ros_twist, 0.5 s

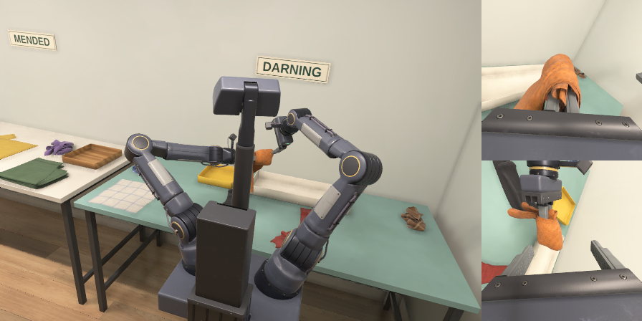R 428 -3 442, 59 49 -64, 50 41 77, 100. L 478 48 324, 63 -76 -17, -69 -65 32, 7. Base. Camera -789 -181 861, 89 22 -40, 28 -96 8

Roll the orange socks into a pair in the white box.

right_twist: {linear: {x: 0.000, y: -0.001, z: 0.000}, angular: {x: 0.00, y: 0.00, z: 0.00}}
right_gripper: {position: 0.100}
left_twist: {linear: {x: 0.000, y: 0.000, z: 0.000}, angular: {x: 0.65, y: -0.80, z: -0.18}}
left_gripper: {position: 0.006}
cmd_vel: {linear: {x: 0.000, y: 0.000}, angular: {z: 0.000}}
